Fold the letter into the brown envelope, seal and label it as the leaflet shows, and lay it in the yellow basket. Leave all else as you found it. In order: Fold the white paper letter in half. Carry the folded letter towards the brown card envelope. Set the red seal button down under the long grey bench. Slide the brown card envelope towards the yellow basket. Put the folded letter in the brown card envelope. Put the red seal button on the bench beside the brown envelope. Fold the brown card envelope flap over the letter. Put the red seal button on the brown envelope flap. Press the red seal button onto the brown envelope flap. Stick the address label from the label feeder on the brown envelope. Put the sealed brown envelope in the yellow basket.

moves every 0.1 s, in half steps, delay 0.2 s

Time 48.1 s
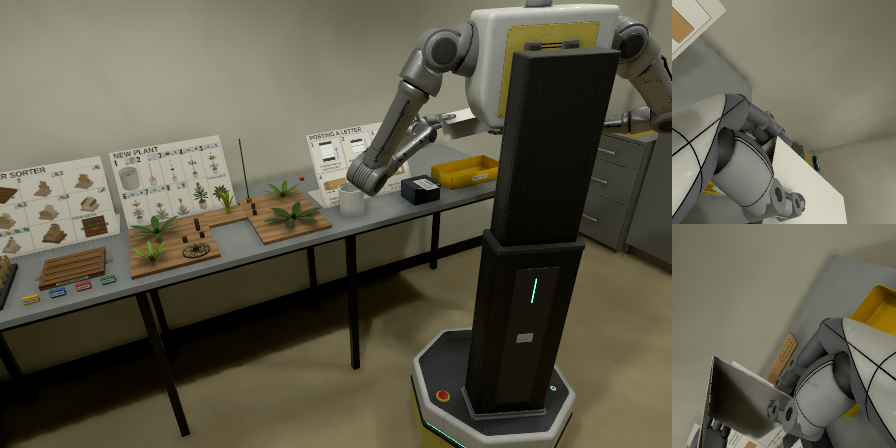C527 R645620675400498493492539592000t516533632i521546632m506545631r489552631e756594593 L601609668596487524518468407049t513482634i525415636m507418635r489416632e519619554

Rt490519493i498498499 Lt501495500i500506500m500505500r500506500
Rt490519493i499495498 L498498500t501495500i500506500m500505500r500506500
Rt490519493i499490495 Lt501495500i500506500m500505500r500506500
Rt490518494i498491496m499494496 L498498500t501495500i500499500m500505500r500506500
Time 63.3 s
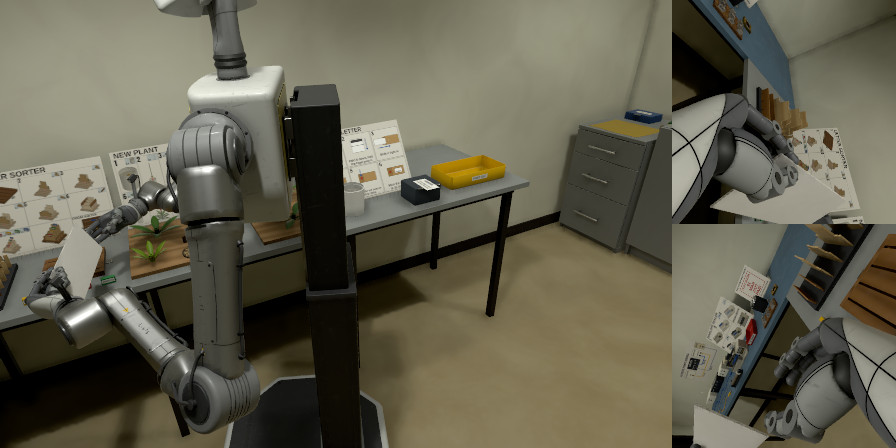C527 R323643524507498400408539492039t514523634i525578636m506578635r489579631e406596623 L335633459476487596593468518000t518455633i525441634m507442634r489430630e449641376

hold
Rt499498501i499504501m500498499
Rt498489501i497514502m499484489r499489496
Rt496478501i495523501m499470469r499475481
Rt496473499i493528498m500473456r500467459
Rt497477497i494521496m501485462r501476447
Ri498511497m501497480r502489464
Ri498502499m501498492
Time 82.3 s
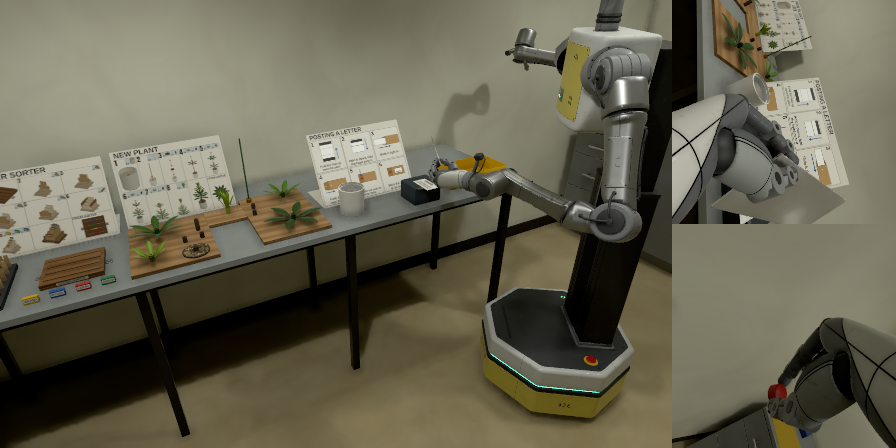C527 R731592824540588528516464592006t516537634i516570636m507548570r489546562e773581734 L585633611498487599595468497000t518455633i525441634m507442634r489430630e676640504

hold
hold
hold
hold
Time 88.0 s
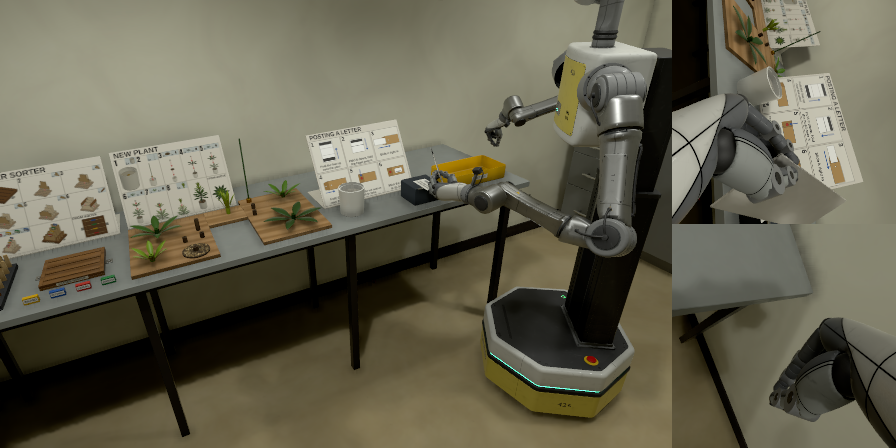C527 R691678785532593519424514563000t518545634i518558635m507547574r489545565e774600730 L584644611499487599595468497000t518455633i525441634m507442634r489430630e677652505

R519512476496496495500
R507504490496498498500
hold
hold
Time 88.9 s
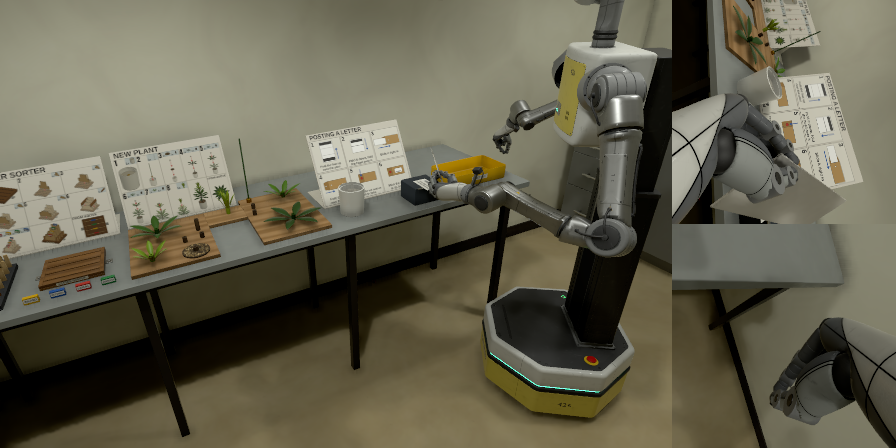C527 R700684776538592514421524557000t518545633i518558635m507547574r489545565e778598727 L584644611499487599595468497000t518455633i525441634m507442634r489430630e677652505

R521566461508468520500
R527580449510464524500
R523588456505460525500
R519588474495458522500
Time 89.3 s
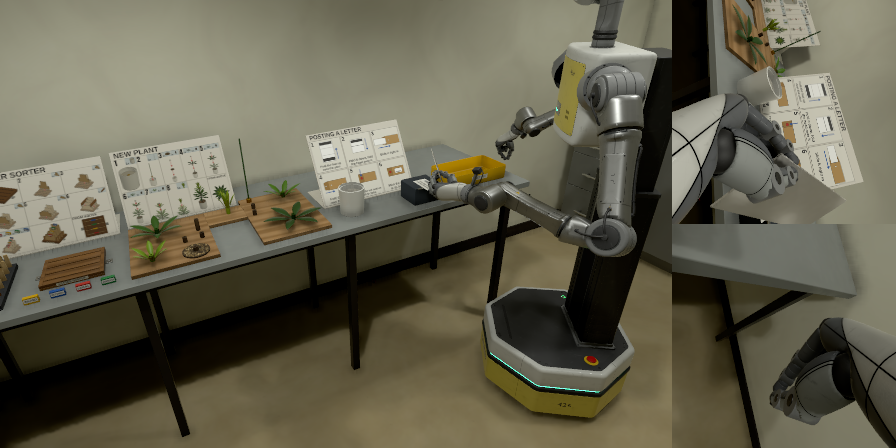C527 R702693772528594520412516545000t518545633i519558635m507547574r489545565e782602720 L584644611499487599595468497000t518455633i525441634m507442634r489430630e677652505

R515580492484458521500
R514568503481460519500
R518564500485464519500
R516560491491468518500
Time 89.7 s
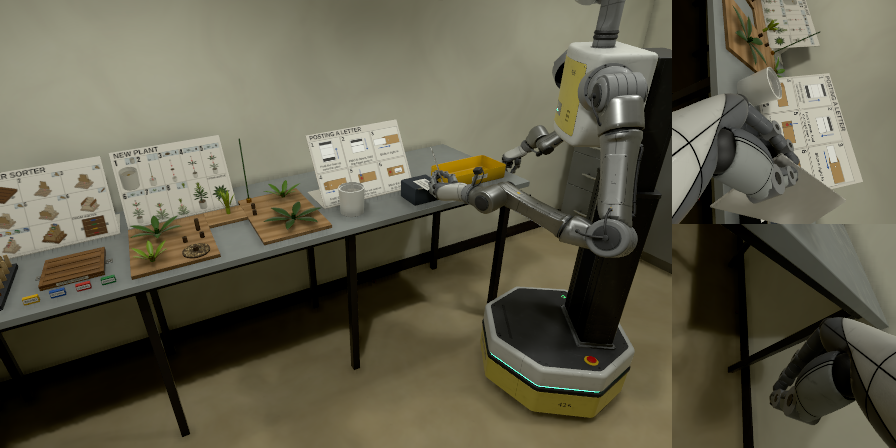C527 R705712765506597522401502516000t518545633i519558635m507547574r489545565e782605717 L584644610498487599595468497000t518455633i525441634m507442634r489430630e677652505

R515546485494474515500
R510530490497482510500
R506514494500490504500
R501504498
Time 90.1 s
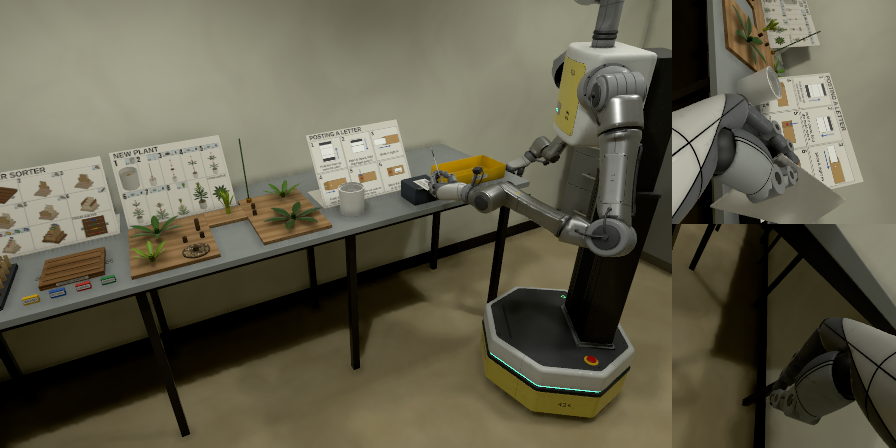C527 R708724764490599514401491495000t518545633i519558635m507547574r489545565e773606727 L584644611499487599595468497000t518455633i525441634m507442634r489430630e677652505

Rt501503499
hold
hold
hold
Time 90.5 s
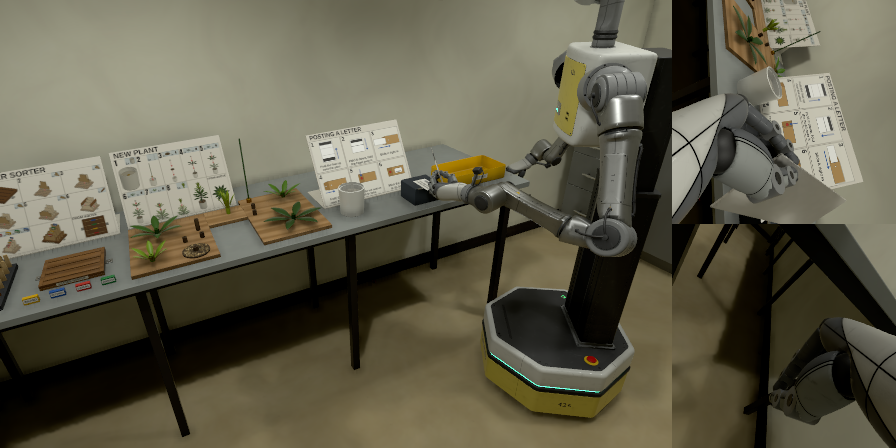C527 R708727763486598513401488488000t518545633i519558635m507547574r489545565e771608728 L584644611498487599595468497000t518455633i525441634m507442634r489430630e677652505

R501500498
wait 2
Rt500502499
Rt500498501i499506502m500501502
Rt496475504i498533503m499504516r500499509
Rt491446500i500567493m498529541r498510536
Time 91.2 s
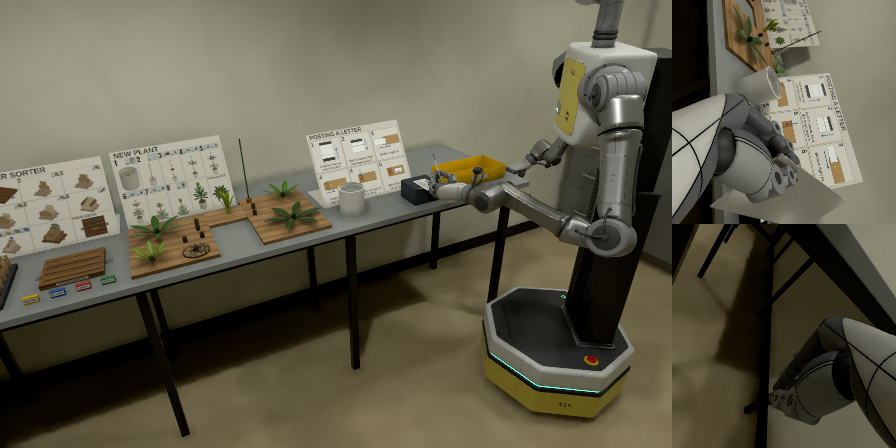C527 R708727763486598513401488488000t518545633i519558635m507547574r489545565e771608728 L584644611499487599595468497000t518455633i525441634m507442634r489430630e677652505

Rt490431488i506575478m498571543r497551555
Rt492440479i508552476m500586522r496588538
Rt496463480m502564500r500583510
Rr503552488
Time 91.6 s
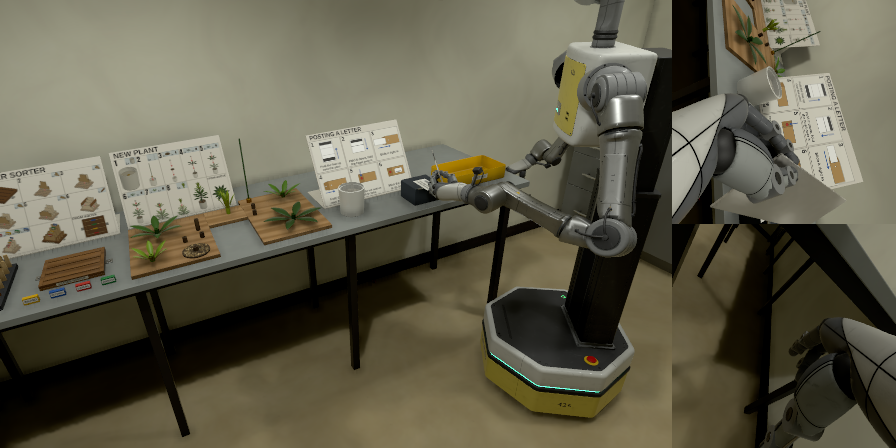C527 R709727763486598513401488488104t508485631i521629626m505592622r485569615e771608728 L584644611499487599595468497000t518455633i525441634m507442634r489430630e677652505

Rt499494495i501504495m501512494r503519490
Ri500497501m500504500r502505499
R500474504t500499499i500489509m500498504r501496505
R500442513t500504502i500485512m500492508r500492508
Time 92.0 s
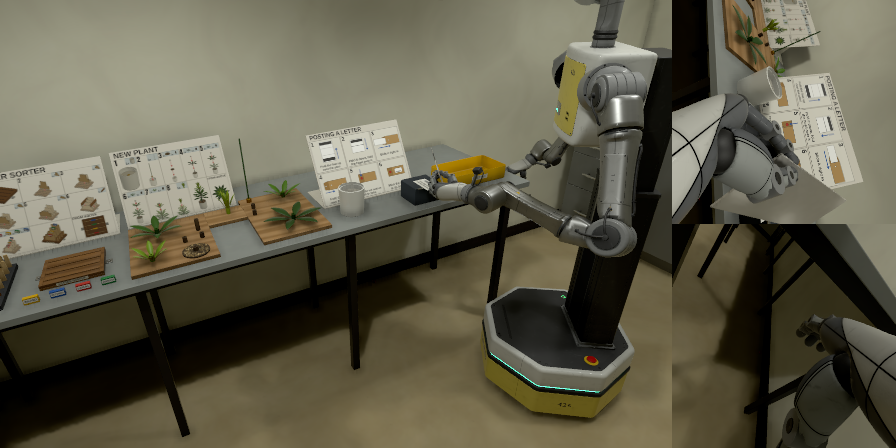C527 R708727763486598513401488488104t506463617i525643613m507640614r488640610e771608728 L584644611499487599595468497000t518455633i525441634m507442634r489430630e677652505

R492412532t501507506i500485511m500489509r500489509
R483394554504502500500t501510508i500492505m500489509r500489509
R474386570505502498500t501511508i500494504m500489508r500495504
R472386574505500498500t501511506m500495504r500495504
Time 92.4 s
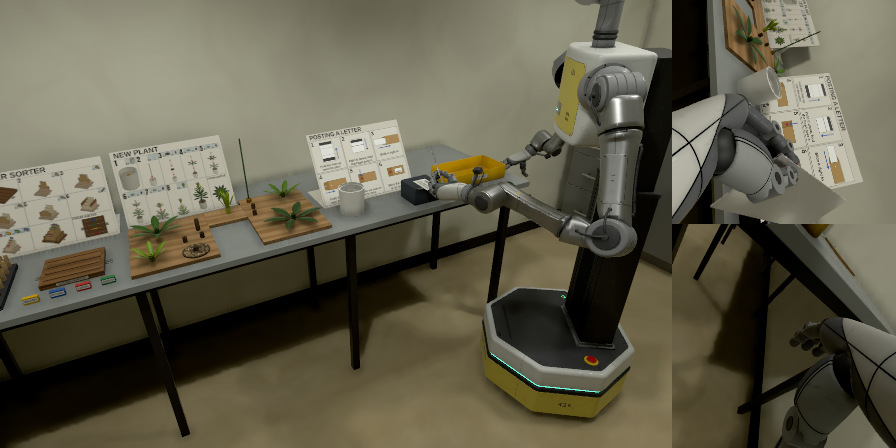C527 R708717767487598513401488488104t506465618i525629625m507633621r488633618e774599731 L584644611499487599595468497000t518455633i525441634m507442634r489430630e677652505

R459388564504502500500i501500500m500501500r500497502
R440390550502508501500t499505502i500494502m500498500
R412408526497514501500t499494497i500499500m500498501
R387432504493520501500t500498498i500500501m500497502
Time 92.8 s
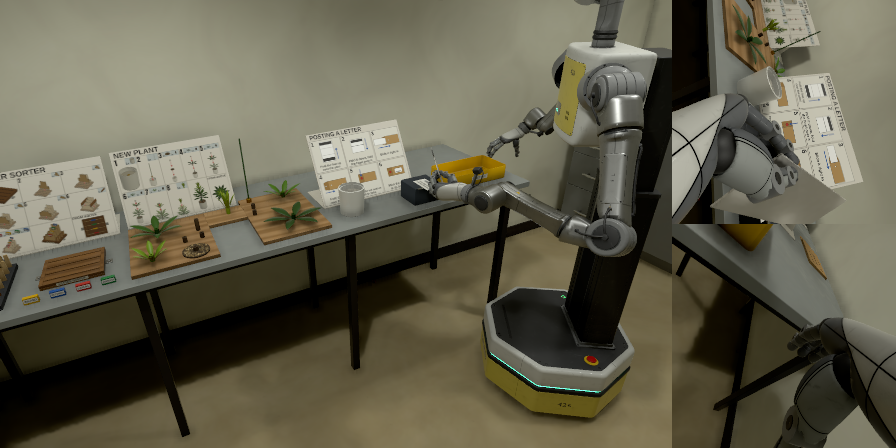C527 R700690783488598517401490490104t508479628i525624628m507626627r489624625e771580740 L584644611499487599595468497000t518455633i525441634m507442634r489430630e677652505

R377448480488524501500t500501500i500503499m500501500
R376454461486524501500t499515505i499493502m500497500
R383456443484522500500t500501500i500499500m500500501
R390452430483522502500t499502501i500498501m500499501
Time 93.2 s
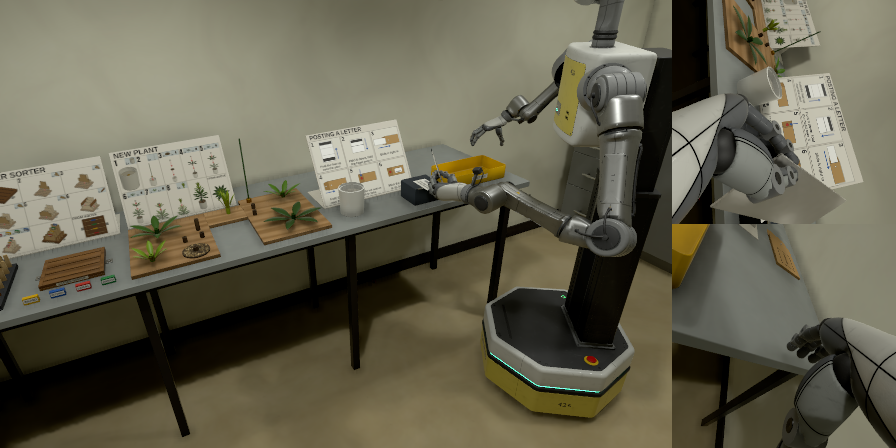C527 R676677782491599512401490506104t507478627i525623629m507623629r489624625e765572746 L584644611498487599595468497000t518455633i525441634m507442634r489430630e677652505

R397448425481522501500t499495498i500504499m500501501
R398446423482522500500t500498499
R395448429483524498500
R390452435483526498500e427538531
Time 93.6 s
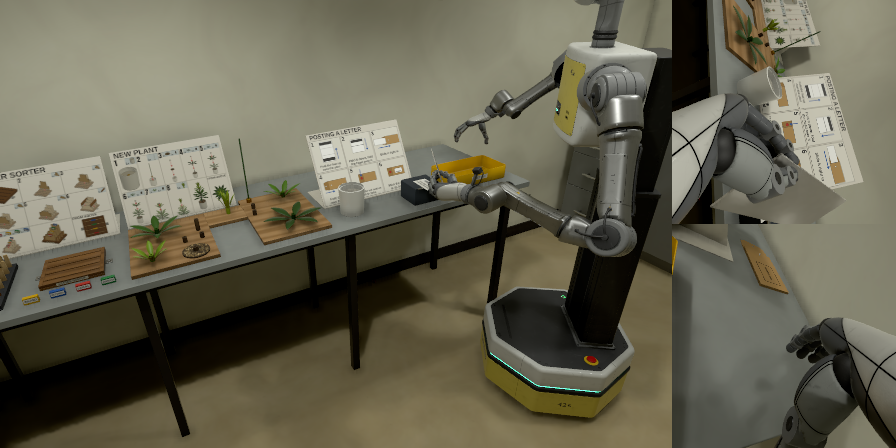C527 R653667767492600500403492524104t508481628i525621629m507623630r489624625e759577749 L584644611498487599595468497000t518455633i525441634m507442634r489430630e677652505

R382460449485528499500e404544535
R373468466488532498500
R368480489492536498500
R366492508496536500500
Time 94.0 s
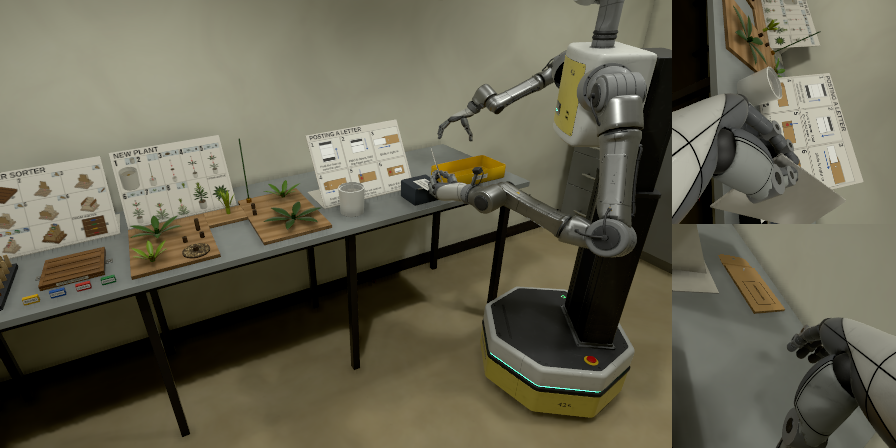C527 R628658755493599489410499544104t508480628i525622629m507623630r489624625e744586755 L584644611498487599595468497000t518455633i525441634m507442634r489430630e677652505

R367502525498536499500
R369510534500536500500
R374518542504534500500
R376526545506534501500
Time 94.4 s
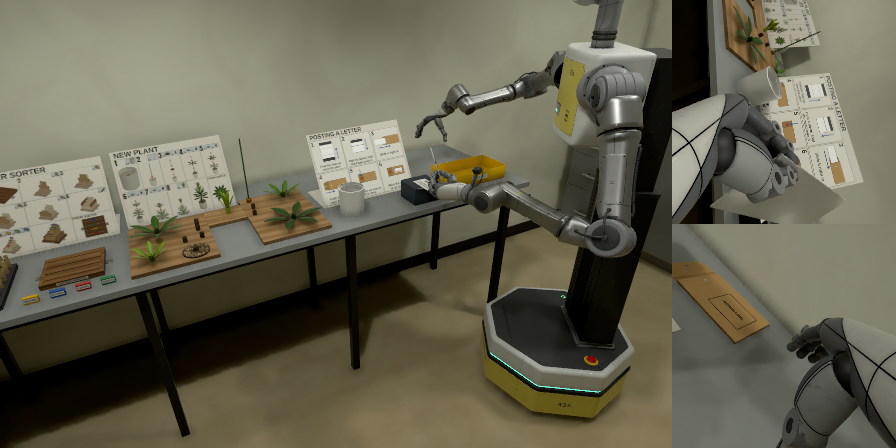C527 R603657757493599487424503564104t508480628i525622629m507623630r489624625e715602758 L584644611498487599595468497000t518455633i525441634m507442634r489430630e677652505

R380536543508532502500
R381548537508528502500e363540443
R392556520507522504500e374532438
R408560499505514503500e392526436
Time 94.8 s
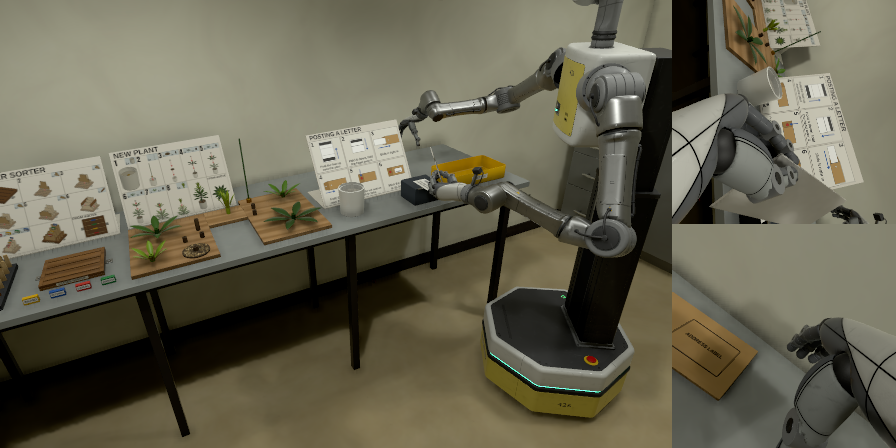C527 R576663766491599491442502581104t508480627i525622629m507623630r489624625e685615750 L584644611498487599595468497000t518455633i525441634m507442634r489430630e677652505

R431556484
R454546480504502502500
R478530486
hold
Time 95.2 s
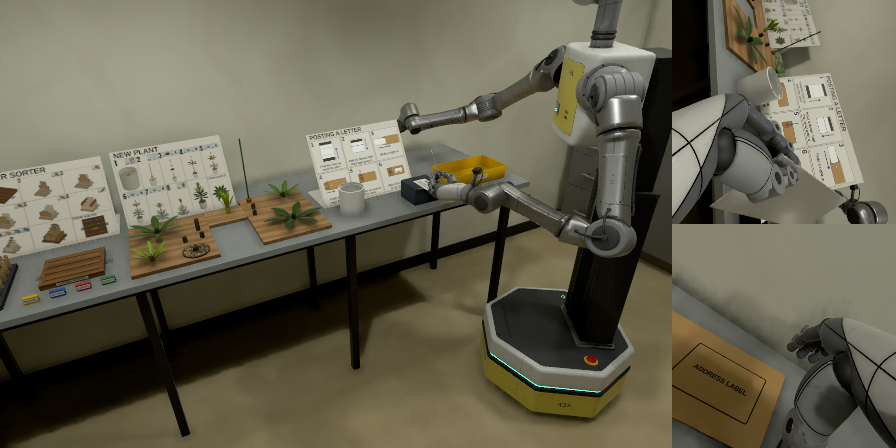C527 R554676767490599494451501587104t508480627i525622629m507623630r489624625e662620738 L584644611498487599595467497000t518455633i525441634m507442634r489430630e678652505

hold
hold
R503500499
hold
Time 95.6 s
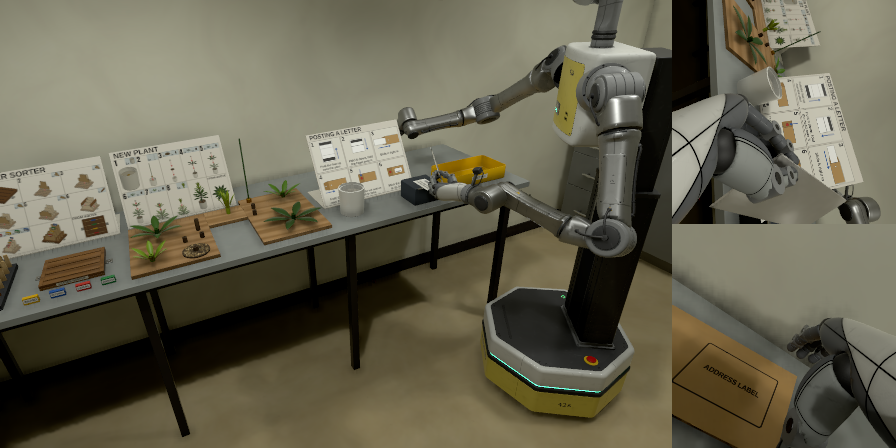C527 R552679766489599495452499588104t508480627i525622629m507623630r489624625e659621734 L584644611498487599595468497000t518455633i525441634m507442634r489430630e678652505

hold
R503498499
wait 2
R495510497
R488522493
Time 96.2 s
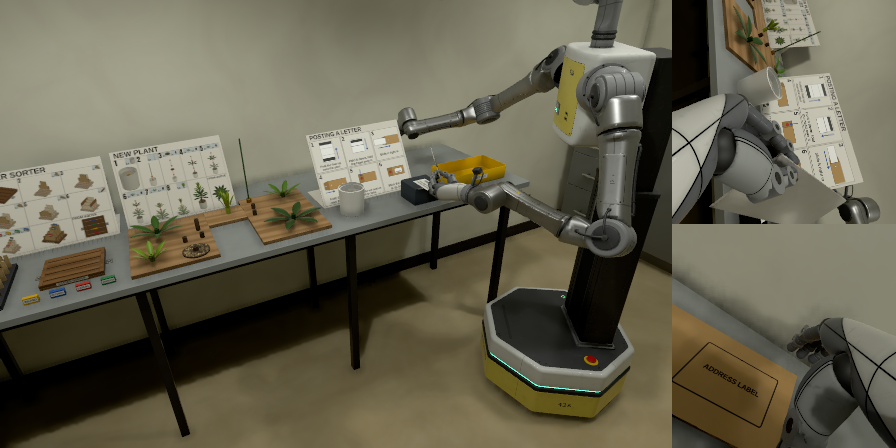C527 R552679766489599495452499587104t508480627i525622629m507623630r489624625e659622734 L584644611498487599595468497000t518455633i525441634m507442634r489430630e677652505

R489528492
R496526495
R499520497
R501512498
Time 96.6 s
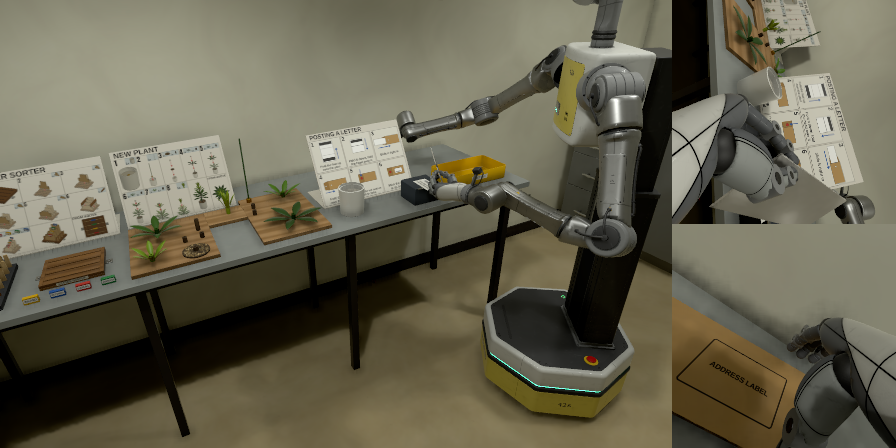C527 R550684765489599495451500587104t508480627i525622629m507623630r489624625e656623731 L584644611498487599595468497000t518455633i525441634m507442634r489430630e677652505

R501504498
R503500499
hold
hold
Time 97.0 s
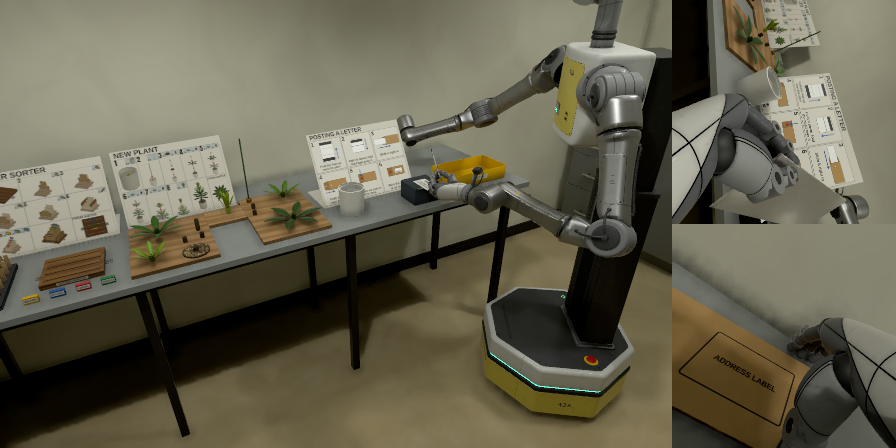C527 R550687765489599495451499587104t508480627i525622629m507623630r489624625e655624730 L584644611498487599595468497000t518455633i525441634m507442634r489430630e677652505

hold
hold
R503496499m500500499
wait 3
Rt500503502i500498502m500497502r500497502
R501498498t501505503i500496503m500496503r500495503
Rt501506503i500495503r500495503
Rt500499499i500494504m500496503r500495503
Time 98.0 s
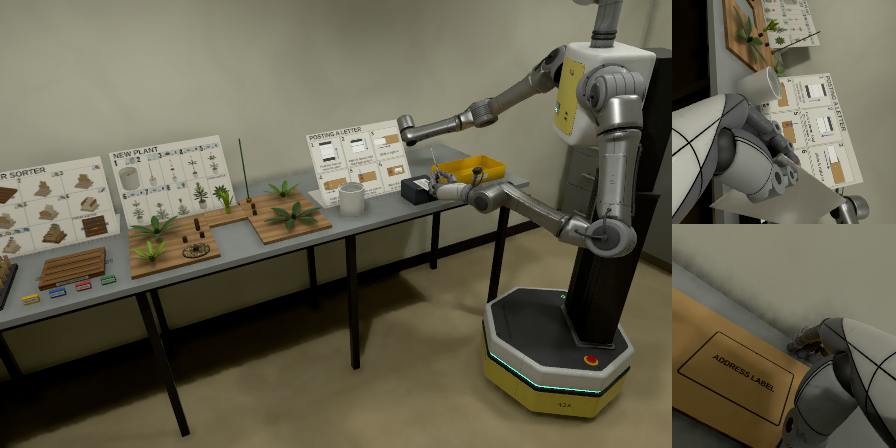C527 R550687765489599495452499587104t508481628i525622630m507621630r489622626e655624730 L584644611499487599595468497000t518455633i525441634m507442634r489430630e677652505

Ri500494503m500495503r500496503
Rt500497498i500494503m500494503r500495503
Rt500502502i500494502m500493503r500495502
Rt501505503m500492503r500494501
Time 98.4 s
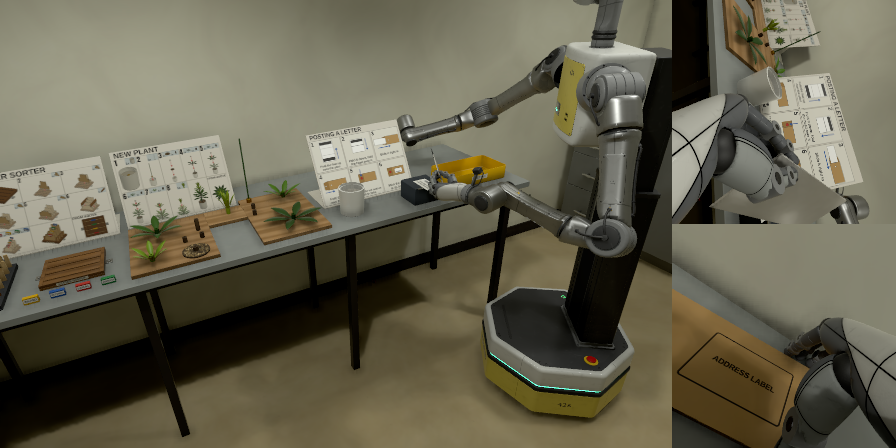C527 R550687765489599495452499588104t508482628i524614634m506620632r489616630e655624730 L584644610499487599595468497000t518455633i525441634m507442634r489430630e677652505

Ri500496500r500495500
Rt500501500i501500500m500491502r500495500
Rr500501500
Ri500500501r500501500
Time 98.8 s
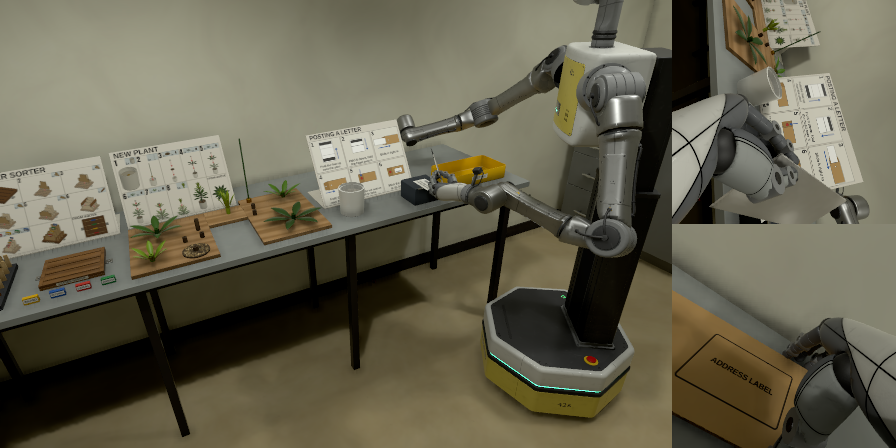C527 R550687765489599496452498587104t508483630i525611635m506619634r489610631e655624730 L584644610499487599595468497000t518455633i525441634m507442634r489430630e677652505

hold
hold
Ri500501500
hold
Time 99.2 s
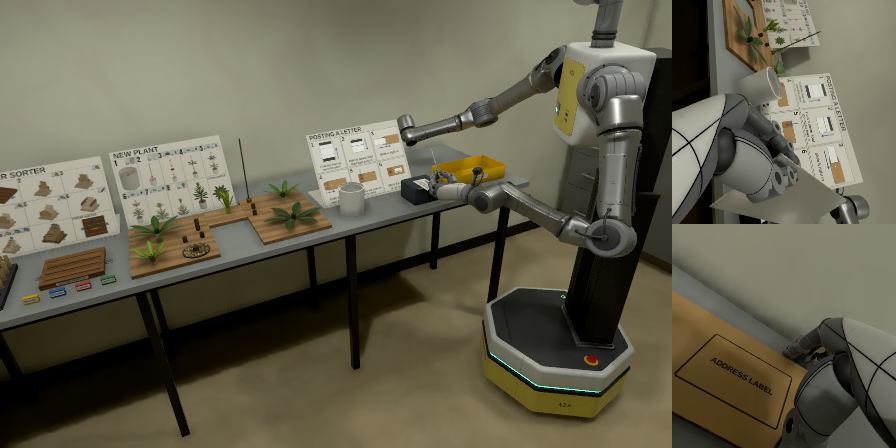C527 R550687765489599496452498587104t508483629i525611635m506617634r489611631e655624730 L584644610498487599595468497000t518455633i525441634m507442634r489430630e677652505

Rt500503501m500497500r500499500
Rt500507502i500497501m500496500
Rt500512503i500494502m500495501r500498501
Rt500512503i500493502m500493502r500497501
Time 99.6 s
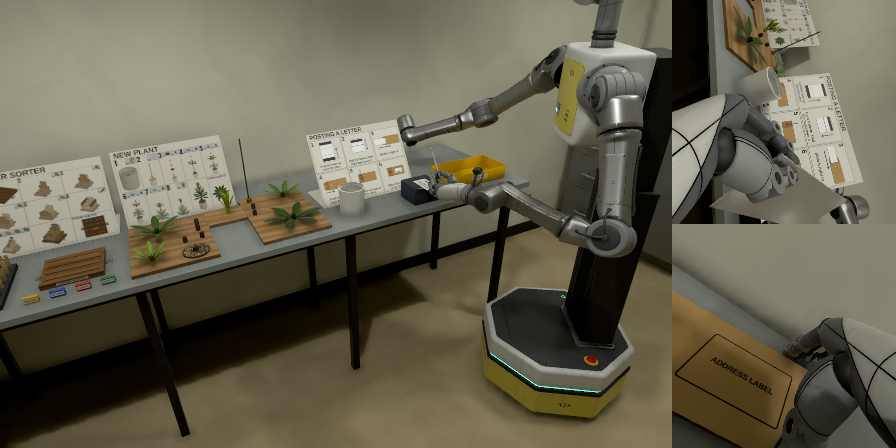C527 R550687765489599496452498587104t508484630i525612635m506618633r489611631e655624730 L584644610498487599595468497000t518455633i525441634m507442634r489430630e677652505

Rt499510502i499492502r500495501
Rt499509501r500495501
Rt499508502m500494501
Rt499508502i500491503
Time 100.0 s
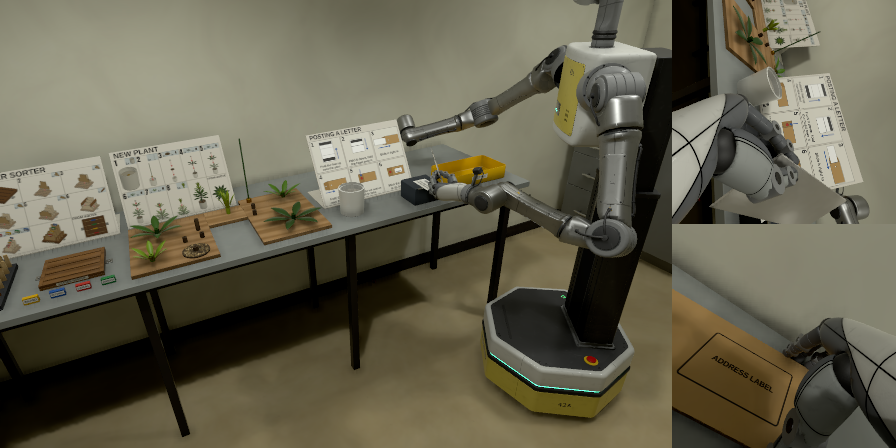C527 R550686765489599496452498587104t509487631i525613635m507617634r489613631e655624730 L584644610498487599595468497000t518455633i525441634m507442634r489430630e677652505

Rt499508502
R514504503t499510502i500492502
R535504512t499510502m500495501
R561504526t499509502m499497501
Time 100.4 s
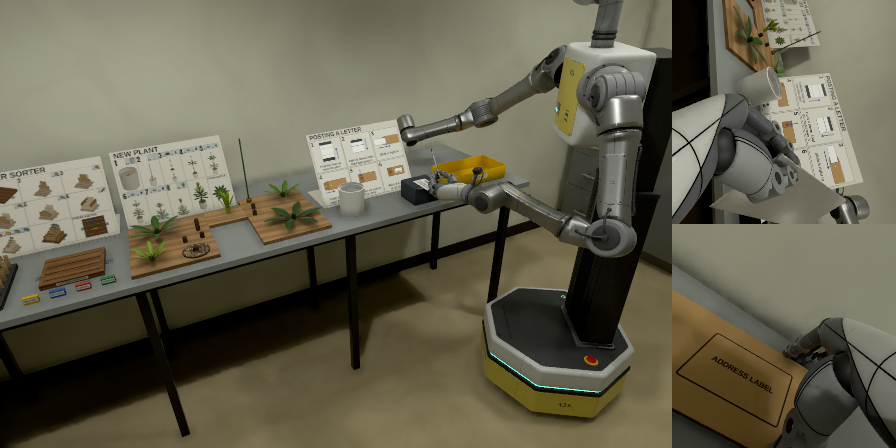C527 R550686765489599496451498587104t508486631i525612635m507615634r489612631e655624730 L584644610498487599595468497000t518455633i525441634m507442634r489430630e677652505

R580504538t499508502
R590504543t499508502r500495501e582498546
R592502544498500499500t499509501e585492545
R593502543498498499500t499510501m498499500e585488541
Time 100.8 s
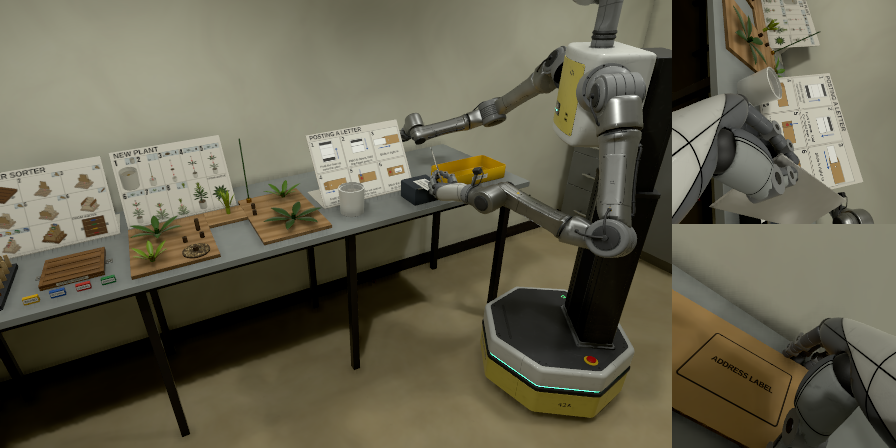C527 R560686770489599496451498587104t508487631i525612635m508614634r489612631e666625736 L584644610499487599595468497000t518455633i525441634m507442634r489430630e677652504

R591502542498496499500t499509501e583484535
R591502542498494499500t499507501i499491503m499498500r500494501
R591502542498490499500t498507501i499490503
R591502542498486499500t498507501
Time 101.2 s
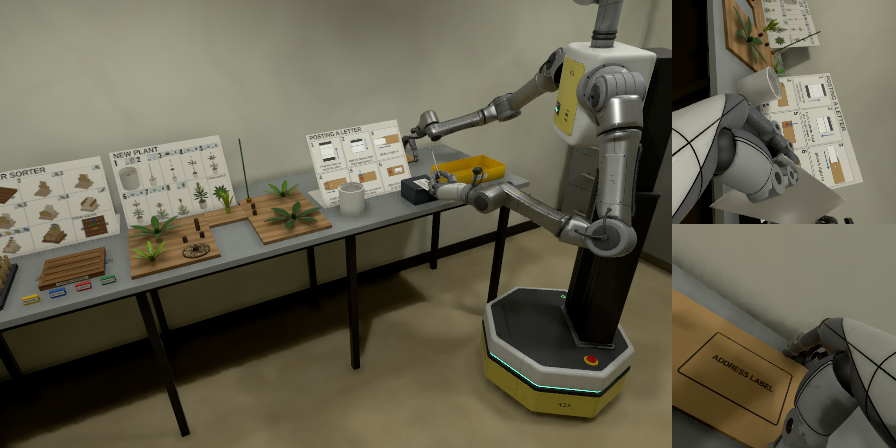C527 R581686780488599496449498586104t509488631i525613634m507615634r489613631e685623745 L584644611499487599595468497000t518455633i525441634m507442634r489430630e677652505

R591502542498482499500t498507502
R586502539498474499500t498507502m499498501
R578502537498468499500t498508501i500492502
R567502531498464499500t498510502
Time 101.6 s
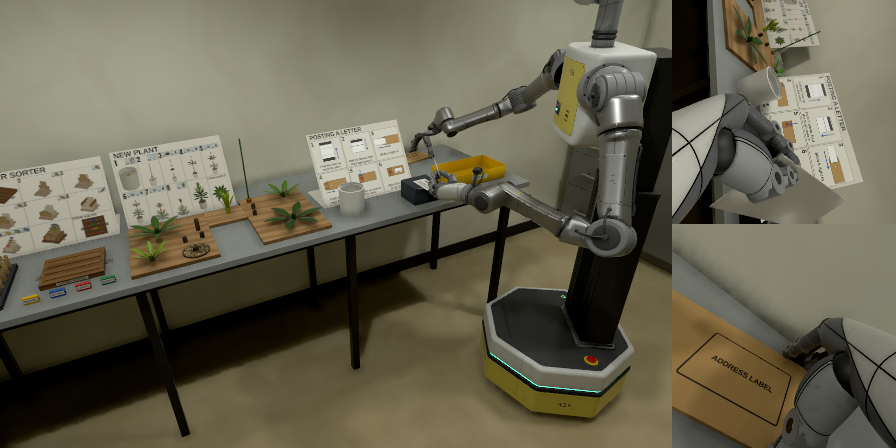C527 R599686789489599495440498580104t508486631i525611635m507614634r489611631e703617751 L584644611499487599595468497000t518455633i525441634m507442634r489430630e677652504

R556504527496464498500t498510502
R545504522496464498500t498509502i499491503m500497501r500494501e505426530
R538504518497464496500t498510502m500497501
R533504515497464496500t498510502
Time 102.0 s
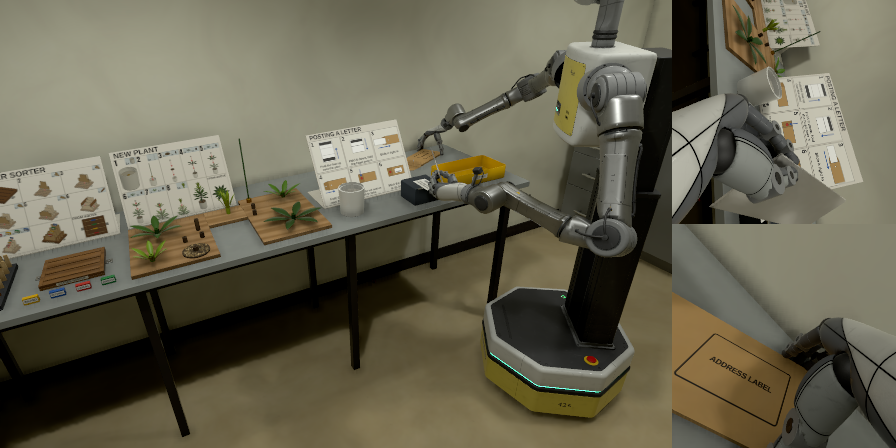C527 R611686796491599492421498561104t508487631i526612635m506614634r489612631e713604757 L584644610499487599595468497000t518455633i525441634m507442634r489430630e677652505

R529504513497468496500t498510502i499492502
R526504514499472497500t498510502m500498500e460438515
R526504514499474497500t498510502
R522504509499472497500t498510502m500499500
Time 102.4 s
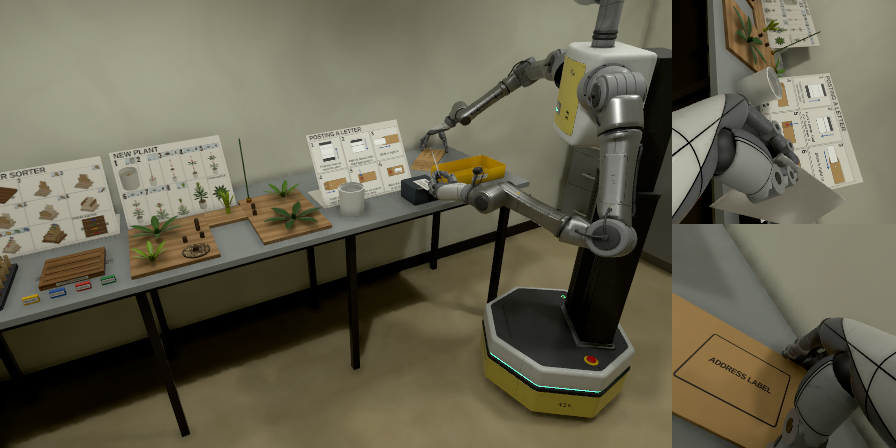C527 R617686799493599490408498539104t508486631i526611635m506613635r490611630e709588762 L584644610498487599595468497000t518455633i525441634m507442634r489430630e677652505

R518504505497466496500t498510502
R520504506498464495500t498510502i499493502e493542492
R518504505497464496500t498510502
R514504503497466496500t498510502
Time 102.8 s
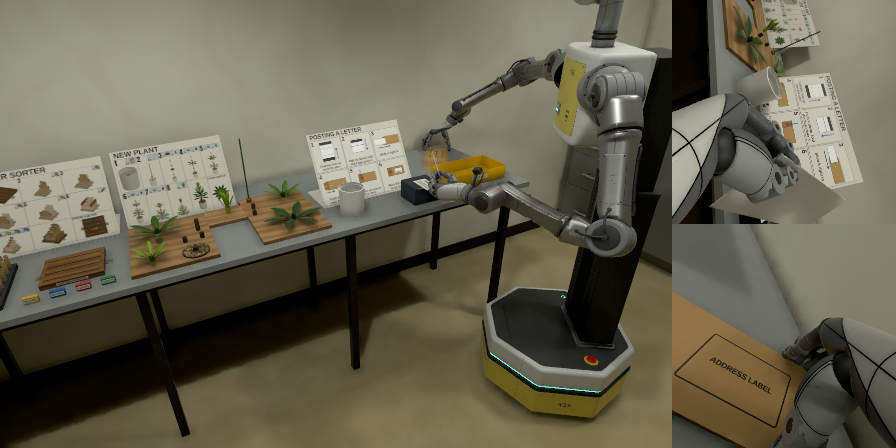C527 R621686802495599489402497518104t508486631i525611635m506613635r489611631e707588762 L584644611499487599595468497000t518455633i525441634m507442634r489430630e677652505

R512506502499472497500t498510502
R511504501499478497500t498510502
R507504499499486497500t498510502i500492502r500494502
Rt498510502
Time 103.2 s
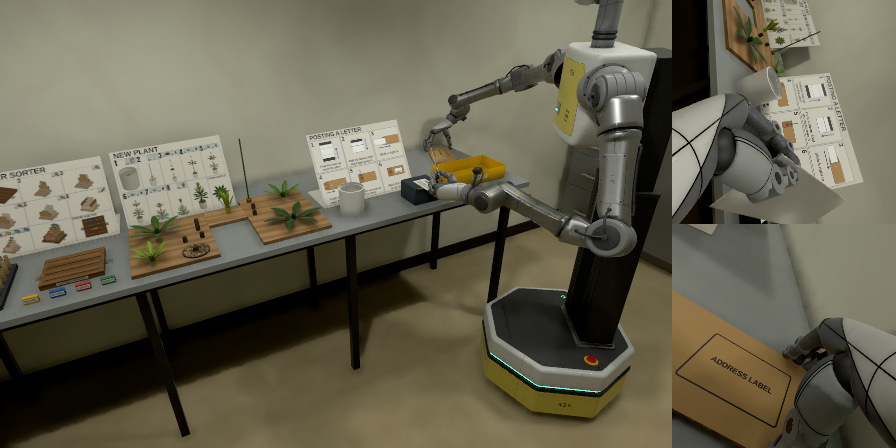C527 R623686803498599489400497496104t508486631i525611635m506613635r489611631e705595761 L584644611498487599595468497000t518455633i525441634m507442634r489430630e677652505

Rt498510502
R505506496499498497500t498510502r500496501
Rt498508501i500495501m501500500
Rt499506501i500496501m501501500r500497501
Rt499503501i500498501r500498500 L499500493501498498500
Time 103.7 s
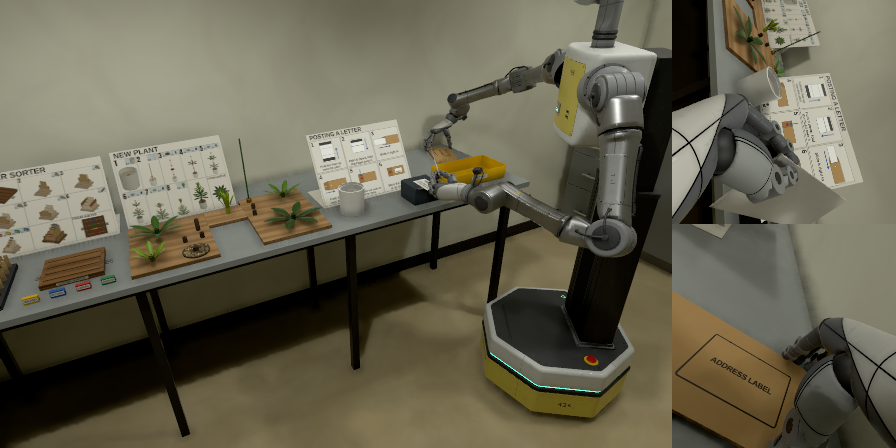C527 R623686804499599488400498493104t508486631i525610635m506613635r489610631e703596760 L584644610498487599595468497000t518455633i525441634m507442634r489430630e677652505

R505502496t500499500i500500501m499500500r500499500 L496506482502494492500
R504500497i500501500r501500500 L494510469503490486500
R504496497m499500500r500501500 L490514459505486482500
R502492496t500501500i500501499m500501499 L489516453506484480500
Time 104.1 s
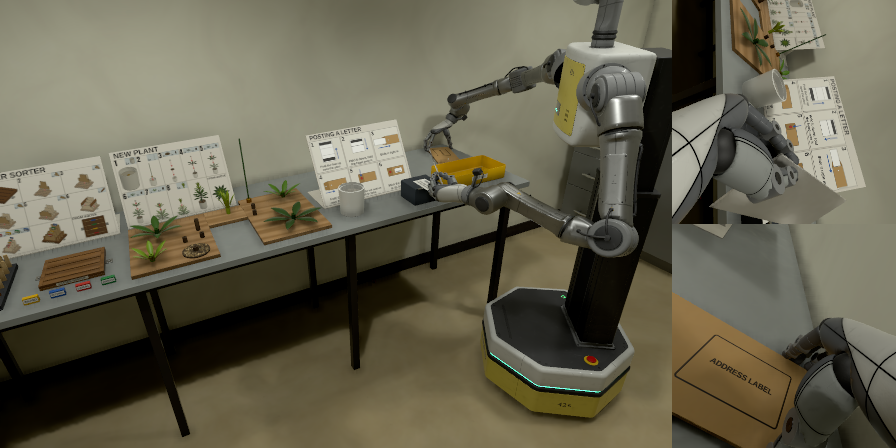C527 R624686803499599488400498492104t508484631i525611635m507614635r489611631e703596760 L583645608495486599593464500000t518455633i525441634m507442634r489430630e679652505

R502486496t500499500i500501500m500502499r500501500 L489516453507482479500
R502480496t499496498i500506497m500505497r500505498 L489516453507482479500
R502470496t499494496i500509495m500509495r500509496 L489516453506484480500
R500464491502500501500t499493495i500511493m500510493r500510495 L487516452506484480500
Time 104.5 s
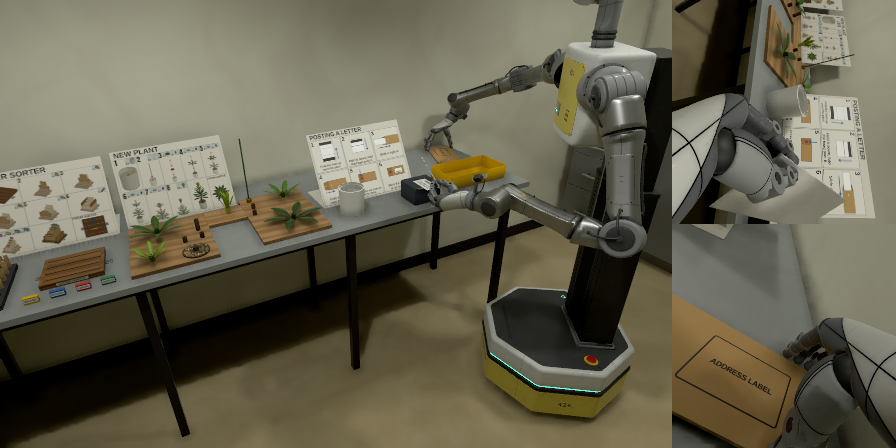C527 R624685803500599488400499492104t508483631i525613634m506615634r489612631e704595761 L580649599481484597586450508000t518455633i525441634m507442634r489430630e686653507

R502466483504500500500t500497497i500507495m500507495r500508496 L489518453507482479500
R505470478506500501500i500503498m500502499r500504497 L488516455505482478500
R505474473506502501500t500501500 L488516455505484478500
R503480468507502499500 L489516453507484479500
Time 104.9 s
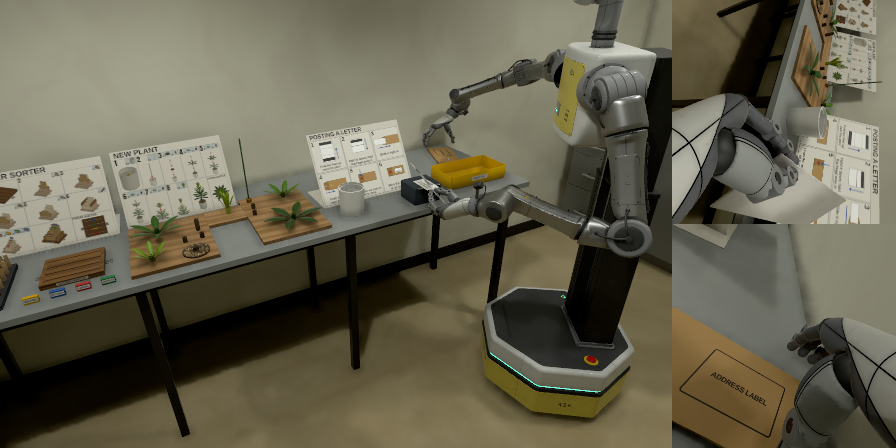C527 R624679802500599490400499492104t507478627i525623628m506625627r489623626e708589762 L577652590469483594578439515000t518455633i525441634m507442634r489430630e693655510

R504486463509500500500m500499501 L489516453506482480500
R505488462511500501500 L488516455504482480500e508506515
R505488462509500500500 L488514455504484480500e503504511
R504488463508502502500 L488514455506484480500e501504512
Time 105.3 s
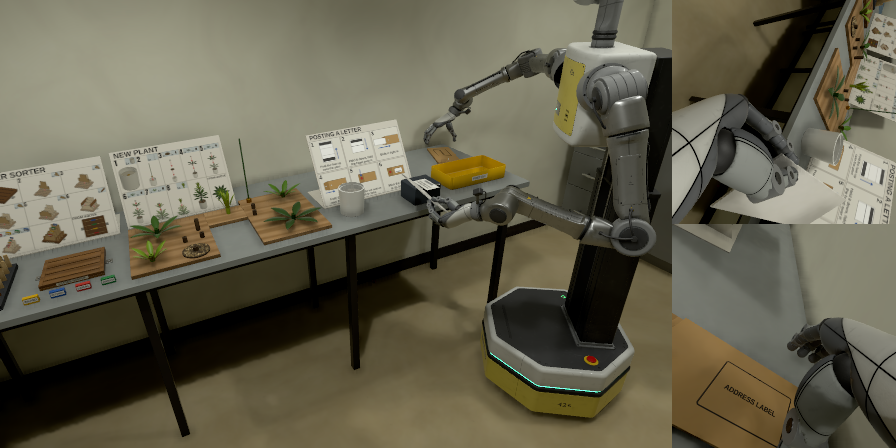C527 R625675795500600497400499493104t508479627i525623628m506624629r489624625e713579764 L573656579454486587563425521000t518455633i525441634m507442634r489430630e697656514

R503490465508502502500 L489514460506486480500
R504492471508500502500 L490510468504488484500
R503492477506500501500e493470501 L493506476504490488500
R503494481e496480500 L497504485502494492500
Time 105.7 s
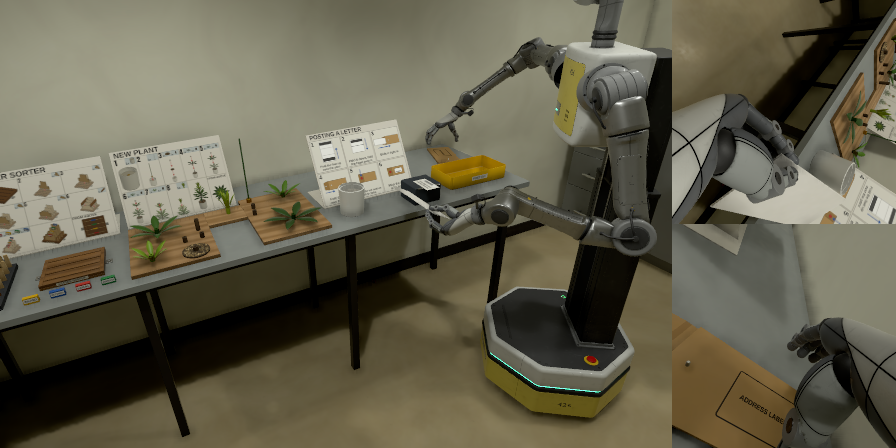C527 R625673788499600503400499494104t508479627i525623628m506624629r489624624e714569764 L570660570443490582549416524000t518455633i525441634m507442634r489430630e697656515

R502496488e497496501
Re500502500 L500498496500498500500
hold
hold
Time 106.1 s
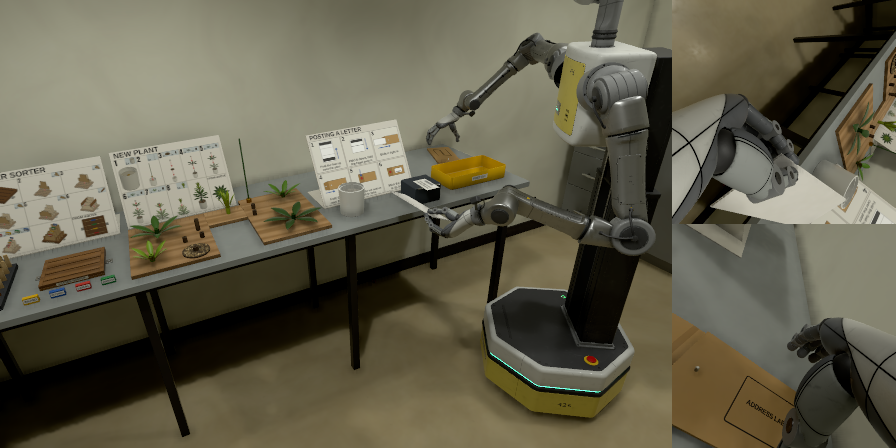C527 R626672786499600505400499494104t508479627i525623628m506624629r489624624e714565764 L569661567440492579544414525000t518455633i525441634m507442634r489430630e697656516

R499496497 L501496498
R502500496e497502501 L501492498e500490500
Re497502501 L501482498e500480500
Re497500501 L501474498e500472500
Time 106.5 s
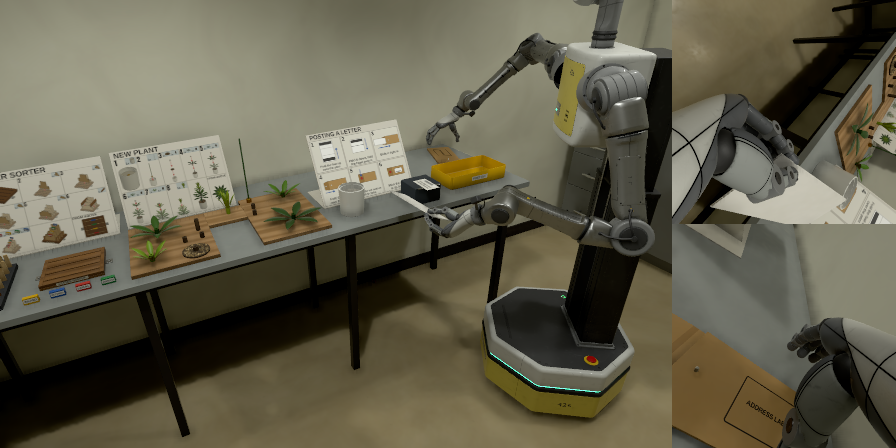C527 R625672786499600505400499494104t508479627i525623628m506624629r489624624e713565764 L569660567439492579544414525000t518455633i525441634m507442634r489430630e697657516

R501500498e496500500 L504468497e500468500
Re494500499 L504464497e499464502
Re496498500 L501462498e499462502
Re496498498 L501464498e497464501
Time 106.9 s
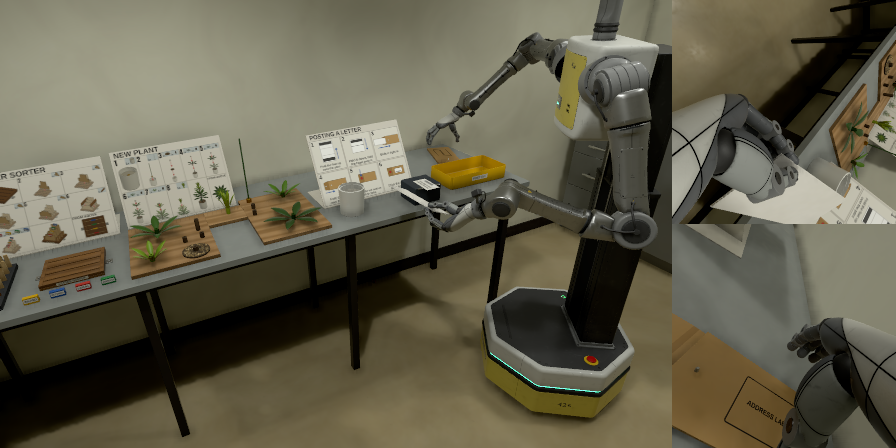C527 R625673786499600505400499494104t508479627i525623628m506624629r489624624e713564764 L569654567439492579544414525000t518455633i525441634m507442634r489430630e697652516

R503496499e496498498 L501468498e497468501
R503496499e496496498 L502474496e499476502
Re496498498 L501482498e499484502
L501492498e497494501
